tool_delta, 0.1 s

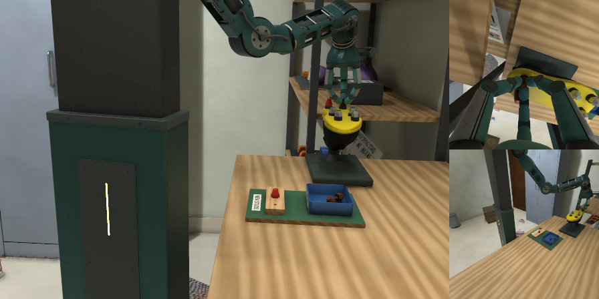R 337 193 1325, 9 100 5, -27 7 -96, 8, tips 0 -13 152, 11 6 152, -10 6 151. Base. Camera 1207, 0 25 97, 100 -1 0

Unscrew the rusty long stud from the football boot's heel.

R500501501500500444492t500511494i488493493m511494494 B500500500
